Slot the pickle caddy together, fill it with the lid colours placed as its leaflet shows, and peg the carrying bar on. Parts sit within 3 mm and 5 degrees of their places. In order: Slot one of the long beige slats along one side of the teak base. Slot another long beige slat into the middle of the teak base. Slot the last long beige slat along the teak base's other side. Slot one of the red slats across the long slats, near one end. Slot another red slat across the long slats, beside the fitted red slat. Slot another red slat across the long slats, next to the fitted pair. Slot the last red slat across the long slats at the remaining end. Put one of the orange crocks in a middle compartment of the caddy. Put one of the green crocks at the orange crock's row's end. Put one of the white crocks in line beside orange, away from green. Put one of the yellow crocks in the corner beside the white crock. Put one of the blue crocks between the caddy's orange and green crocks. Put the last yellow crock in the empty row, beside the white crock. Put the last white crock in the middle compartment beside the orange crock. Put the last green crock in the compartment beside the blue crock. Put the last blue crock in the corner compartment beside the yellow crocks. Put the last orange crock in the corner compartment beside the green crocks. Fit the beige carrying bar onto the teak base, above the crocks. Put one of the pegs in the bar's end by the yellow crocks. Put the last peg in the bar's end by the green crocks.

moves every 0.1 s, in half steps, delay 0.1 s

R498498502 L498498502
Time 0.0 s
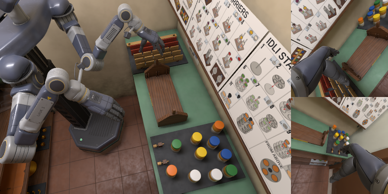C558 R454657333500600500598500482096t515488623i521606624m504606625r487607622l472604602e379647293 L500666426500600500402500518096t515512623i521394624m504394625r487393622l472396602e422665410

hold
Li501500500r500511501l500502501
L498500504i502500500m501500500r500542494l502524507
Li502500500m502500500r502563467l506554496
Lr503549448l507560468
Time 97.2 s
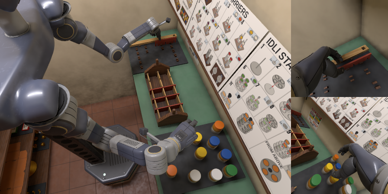C558 R532674313527593526568463564071t515504625i523590626m506590625r490540566l479539560e447680310 L516714511528596505520499402020t515471624i524436626m506436625r490460566l479461559e447668429

L504500498
hold
hold
L504508496502498498500
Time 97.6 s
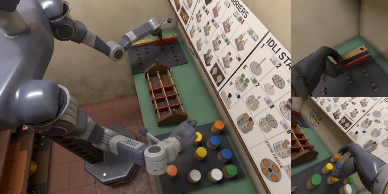C558 R531674313527593526568463564071t515504625i523590626m506590625r490540566l479539560e447680310 L518714511528596505520499402020t515471624i524436626m506436625r490460566l479461559e448667430

L506518494t500499500i500502500
L502524494t501494499i499504499m500502499r500500499
L498524498t500496500i500505500m500503500r500500501
L498522500t500496500i500506500m500504500
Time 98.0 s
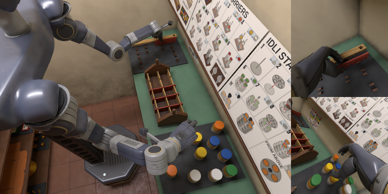C558 R532674313527593526568463564071t515504625i523590626m506590625r490540566l479539560e447680310 L519719510529596506521500402015t515468624i523439625m506437625r490460565l479461559e448667430

L498514500t500497501i500505500m500504501r500500501
L498506498t500496500i500506499m500504500
L498504498t500496500i500506500m500505500
L498502498t500495500i500505500m500505500
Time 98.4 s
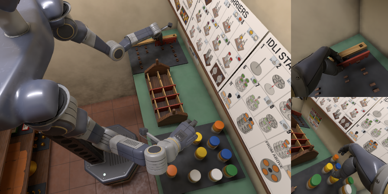C558 R532674313527593526568463564071t515504625i523590626m506590625r490540566l479539560e447680310 L519722511529595506521500402006t515464625i524445625m506442625r490460566l479461559e449666430

Lt500500499i500499500m500505500
Lt500500499m500505500
Lt500492498i499506498m500502499r500500499
Lt501486496i498509497m500503497r500500497l500499498
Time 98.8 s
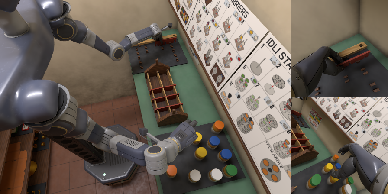C558 R532674313527593526568463564071t515504625i523590626m506590625r490540566l479539560e447680310 L519722511529595506521500402004t515465624i524445626m506446626r490460566l479461559e449666430

Lt501482494i498510497m500505496l501500497
L496498498r500500497l501499497
Lm499506497r500500497l501499497
Lr500500497
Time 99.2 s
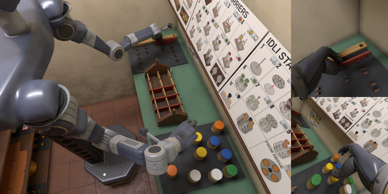C558 R532674313527593526568463564071t515504625i523590626m506590625r490540566l479539560e447680310 L519722511529595506521500402001t515463624i525447626m507446625r490460563l479460556e448667430

Lt502484495r500500497l500500498
hold
Lr500499497l500500498
L496484498
L496458496
